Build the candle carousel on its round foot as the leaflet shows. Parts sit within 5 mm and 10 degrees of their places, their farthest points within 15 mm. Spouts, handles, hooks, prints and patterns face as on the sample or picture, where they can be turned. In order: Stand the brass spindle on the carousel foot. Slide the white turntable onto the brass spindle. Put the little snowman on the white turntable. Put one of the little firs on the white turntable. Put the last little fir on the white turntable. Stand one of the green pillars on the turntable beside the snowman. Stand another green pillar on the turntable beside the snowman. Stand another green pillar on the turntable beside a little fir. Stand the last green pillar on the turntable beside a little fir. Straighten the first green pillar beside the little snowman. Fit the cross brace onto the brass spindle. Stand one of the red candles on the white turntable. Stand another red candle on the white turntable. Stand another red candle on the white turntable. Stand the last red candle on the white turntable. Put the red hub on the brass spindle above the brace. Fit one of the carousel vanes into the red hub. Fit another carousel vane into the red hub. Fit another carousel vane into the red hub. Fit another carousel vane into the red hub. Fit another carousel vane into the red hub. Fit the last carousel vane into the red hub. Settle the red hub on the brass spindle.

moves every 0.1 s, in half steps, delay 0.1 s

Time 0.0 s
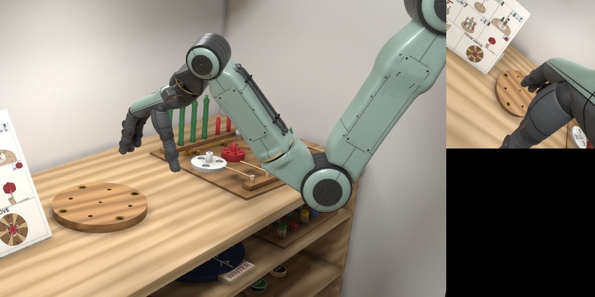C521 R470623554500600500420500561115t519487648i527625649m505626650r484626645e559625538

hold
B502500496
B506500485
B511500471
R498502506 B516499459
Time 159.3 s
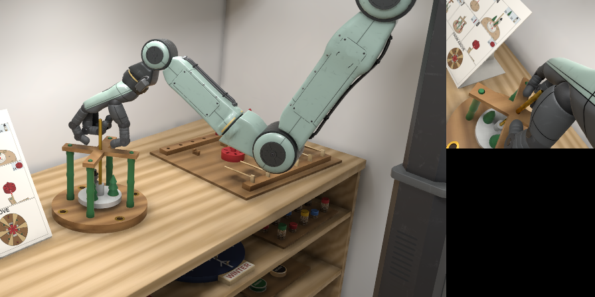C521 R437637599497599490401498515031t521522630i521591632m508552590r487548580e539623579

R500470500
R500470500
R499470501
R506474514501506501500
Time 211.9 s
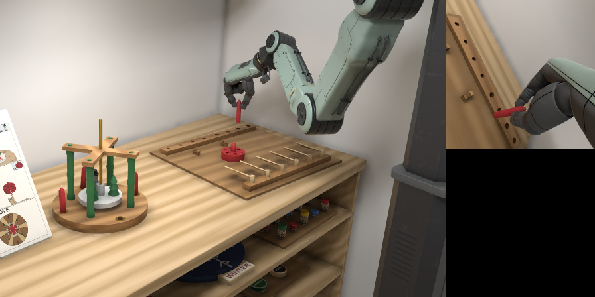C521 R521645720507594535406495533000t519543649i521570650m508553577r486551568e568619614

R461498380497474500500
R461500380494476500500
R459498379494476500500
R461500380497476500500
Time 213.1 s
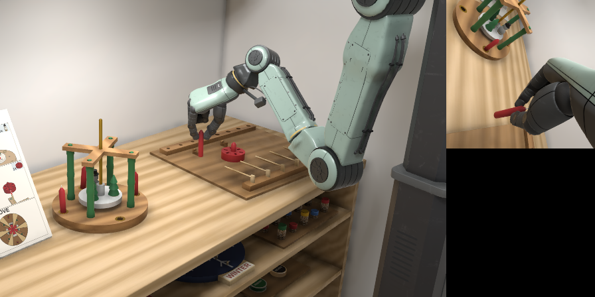C521 R493644641488594532403495478000t519543649i521570650m508553577r486551568e573633574

R454504382496476502500
R454506385497476500500
R451506385499476501500
R447508386497474503500
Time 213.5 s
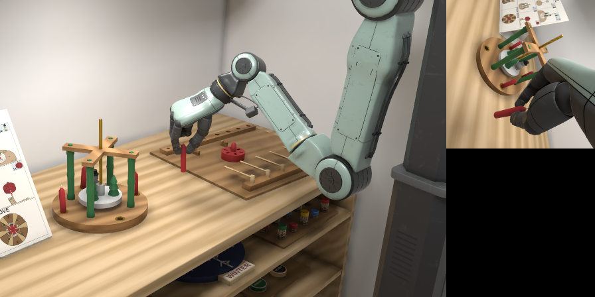C521 R483645615483594528408495461000t519543649i521570650m508553577r486551568e576634567

R444510389497472503500
R438516392497468503500t503511497m500501499r500501500
R430520398497464503500
R423526419497462503500
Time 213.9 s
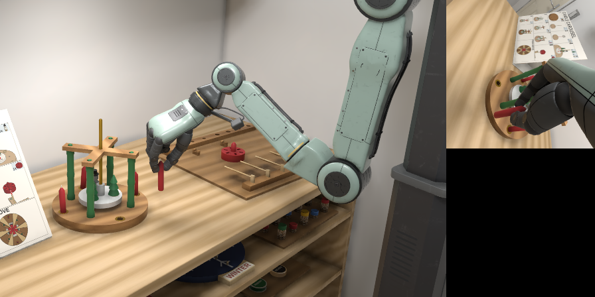C521 R470648590476594523419494441000t520543649i521570650m508554576r486551568e572634567

R421536444497460503500
R433538469497468506500
R455534486499480504500
R478522494
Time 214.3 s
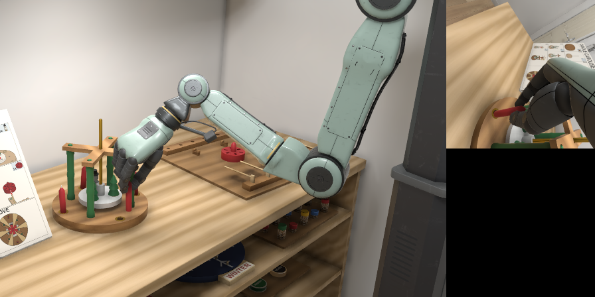C521 R454655579469594516437493423001t520543649i521570650m508554576r486552568e562632570

R493506499499498501500
hold
hold
R497506500503500500500t501510497
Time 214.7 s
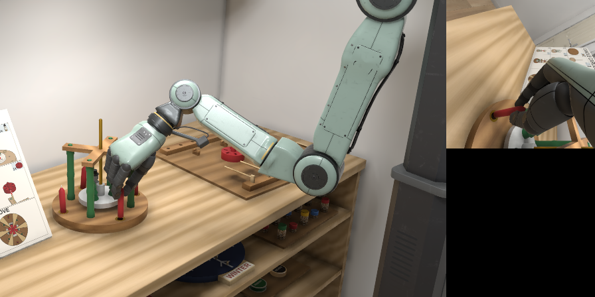C521 R452657579468594515439492421001t520543649i521570650m508554576r486552568e562632570

R496508499
R499506499503500500500
R500504500
R500504500
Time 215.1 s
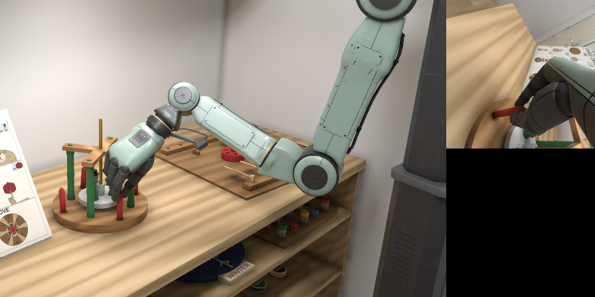C521 R452658579469593517439494421001t520543649i521570650m508554576r486552568e562632570

R500504500
R500506500
R500508500
hold
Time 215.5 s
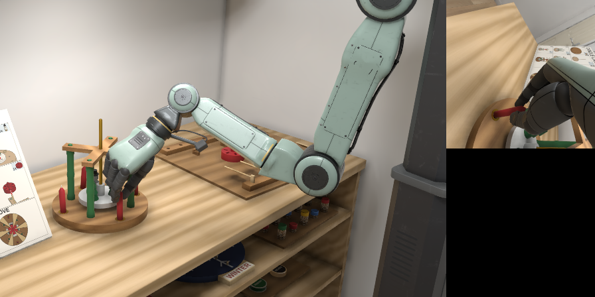C521 R452659579468593517439494421001t520543649i521570650m508554576r486552568e562632570

hold
hold
R500512500t502515495i503485495
R500520500t502518494i503483494
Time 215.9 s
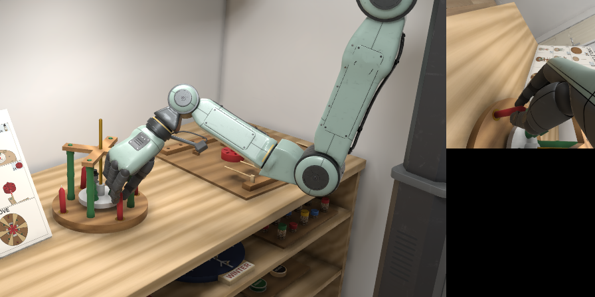C521 R452660579468593517439494421000t519543648i522570650m508554576r486552568e562632570

R501522501i503482494
R501524501
R500522500t504517494
R500520500
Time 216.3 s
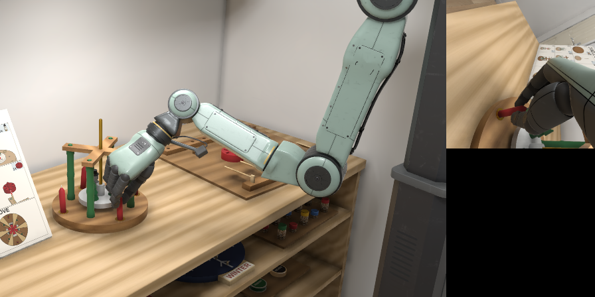C521 R452662579468593517439493421000t518544648i522570650m508554576r486552568e563632569

hold
hold
hold
R500510500t502508498i501491497
R500502500t500501500i500500501
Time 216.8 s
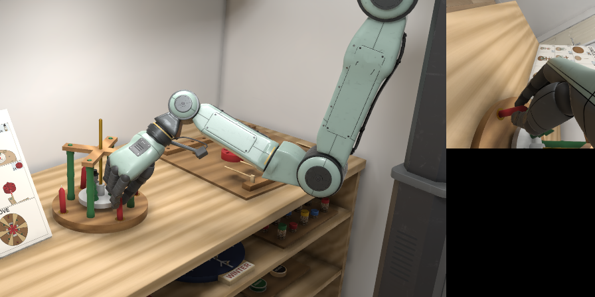C521 R452663579468593517439493421000t518544648i522571650m508554576r486552568e563632569

R499502501t500499500i500501500
R499500501
R500490500t500499500i500500499
R503476500500502500500i500501500
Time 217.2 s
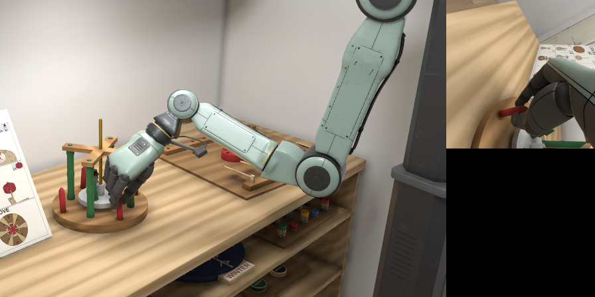C521 R452662579469593517439494421002t518542648i521573651m508554576r486552568e563632570

R516466501496512499500t500495500i499504500m500500501r500500501
R534462504493524496500t501491500i499508499m500501504r500498505
R559464521491536492500t501489500i498511499m500498508r500497508
R578468542491544489500t502488500i499511499m500498509r500497508
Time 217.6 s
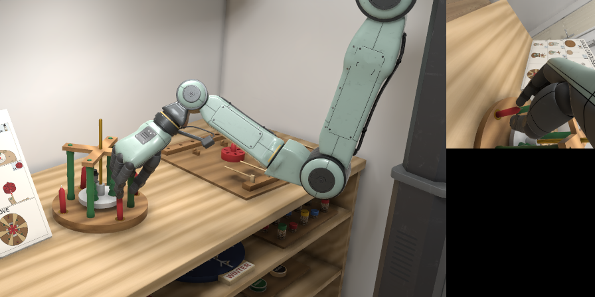C521 R460654581474595518426492433014t518534648i520581650m508554580r487550573e568633568

R584476566491548486500t501488500i499510500m500499507r500499506
R580484587491550489500t501488500i500509500m500500503r500500504
R572494599492546490500t500489500i500510500m500500503
R567500607494542492500t500489500i500510500m500500503
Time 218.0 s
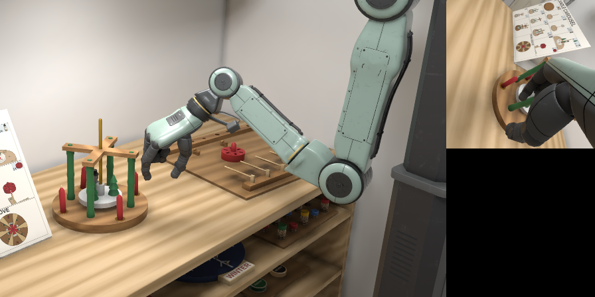C521 R478650598488598517407495464035t520519648i520594650m508553587r487549579e577634566

R560504612494540492500t500489500i500511500
R558508615495538493500t500489500i500511500
R553510616496538496500t500491500i500508500
R552512618496536496500t500495500
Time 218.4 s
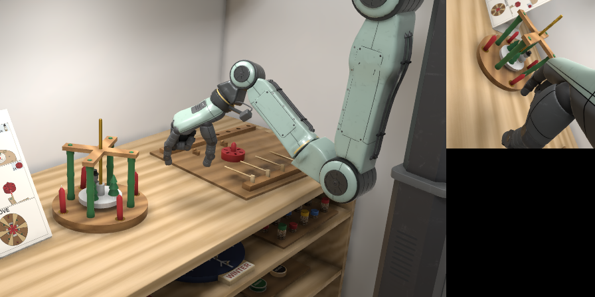C521 R491651623496599514400497494055t519506649i520607650m508553589r487549579e577634568

R551514619496536496500
R549514618496536496500
R546514618497536497500
R547514621497536497500
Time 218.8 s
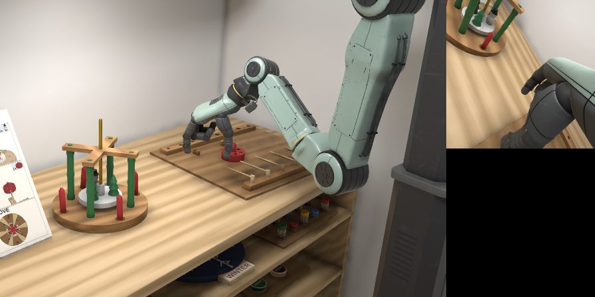C521 R503654649501600509402499521057t519504648i520608650m508553590r487549579e574633576

R547516621497538497500
R547516621496542499500
R546516618496546502500
R543516613499550501500
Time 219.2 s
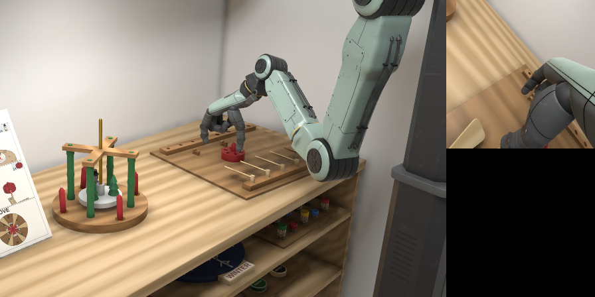C521 R513658675503600503414501551058t519504648i520608650m508553590r487549579e571630588

R535514595499552501500
R527512571499554501500
R518510543500552503500
R508508524502546504500
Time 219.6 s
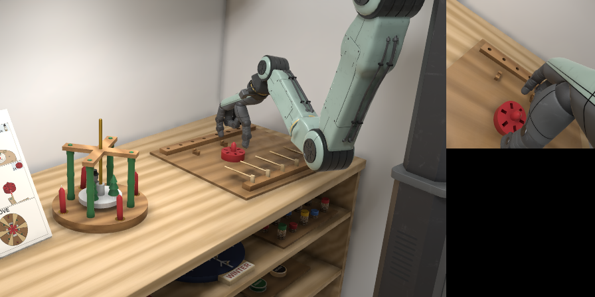C521 R519661691501600499441501581058t519504648i520608650m508553590r487549579e570629593

R503510511503536503500
R500512506503522500500
R500508503503510500500
R501504501
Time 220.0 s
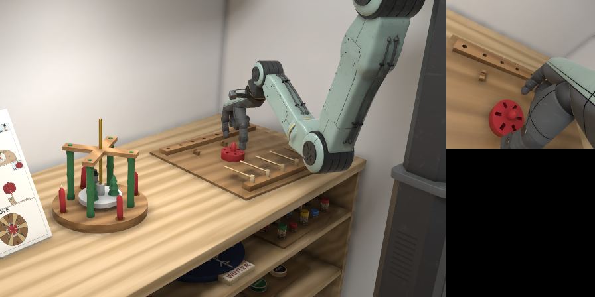C521 R520662693500600500457499590058t519504648i520608650m508553590r487549579e570629591

hold
hold
R500512500t500503500i500497500
R500524500t500506500i500494500
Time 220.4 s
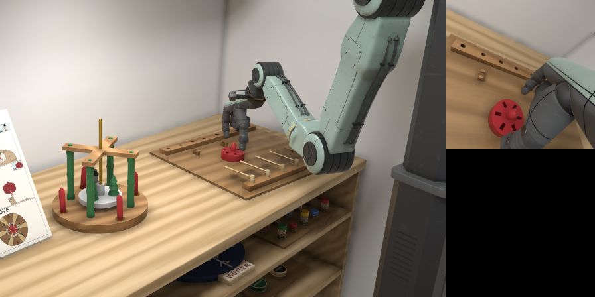C521 R520664693500600501457499590057t519504648i520608650m508553590r487549579e570630591

R500532500t500506500i500494500
R501536501t500506500i500494500
R501532499t500505500i500494500
R501524499t500505500i500494500
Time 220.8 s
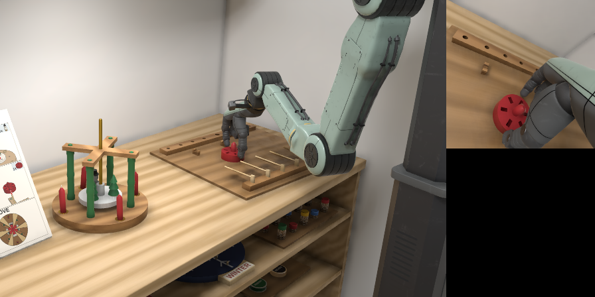C521 R520671693500600501457499590046t519511648i520600650m508553590r487549579e571630589

R500514500t500501500i500498500
Rt501508500i501492500m500500498r500500499
Rt501515499i501485499m500499496r500500496
Rt501520498i502481498
